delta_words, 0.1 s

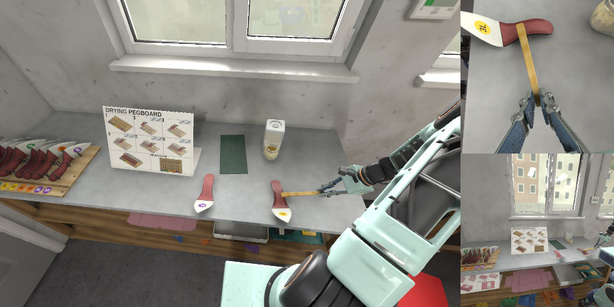R 395 713 406, -40 89 20, -4 -23 97, 12. Base. Head 6 49. Camera 762, 0 75 66, 100 0 0

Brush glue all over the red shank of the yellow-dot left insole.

R right 12 up 1 tipaway 0 close 3 B500500500 E499500
